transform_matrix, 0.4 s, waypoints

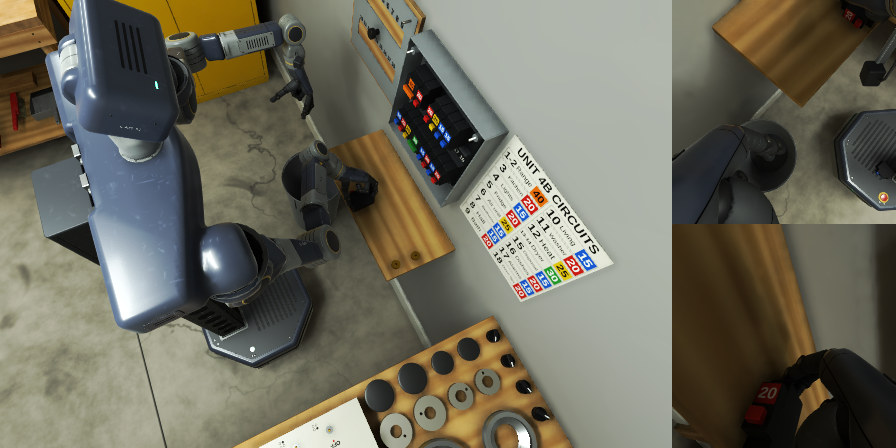R 495 12 880, 0 -58 -82, 100 0 0, 68, tips 15 5 125, 23 88 126, 6 88 125, -9 40 58, -21 40 53. L 402 356 999, -66 -8 -74, -71 38 59, 96, tips 15 12 123, 23 -104 125, 6 -106 125, -10 -40 66, -22 -39 59. Base. Camera 141 -443 1989, 20 34 -92, 90 -44 3
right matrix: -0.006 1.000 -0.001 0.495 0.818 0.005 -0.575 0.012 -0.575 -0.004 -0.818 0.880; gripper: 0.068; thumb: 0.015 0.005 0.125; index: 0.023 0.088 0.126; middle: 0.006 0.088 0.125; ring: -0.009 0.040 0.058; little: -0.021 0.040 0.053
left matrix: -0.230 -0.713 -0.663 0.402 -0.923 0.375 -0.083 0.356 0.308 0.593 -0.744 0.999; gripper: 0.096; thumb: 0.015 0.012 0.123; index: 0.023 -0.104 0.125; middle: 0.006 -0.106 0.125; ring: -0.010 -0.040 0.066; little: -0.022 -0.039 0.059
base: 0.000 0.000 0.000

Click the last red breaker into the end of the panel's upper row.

right matrix: -0.005 1.000 0.002 0.496 0.823 0.005 -0.568 0.013 -0.568 -0.001 -0.823 0.887; gripper: 0.053; thumb: 0.021 0.069 0.101; index: 0.022 0.053 0.119; middle: 0.005 0.055 0.116; ring: -0.010 0.042 0.055; little: -0.021 0.041 0.051
left index: 0.023 -0.106 0.125; middle: 0.006 -0.107 0.125; little: -0.021 -0.039 0.059
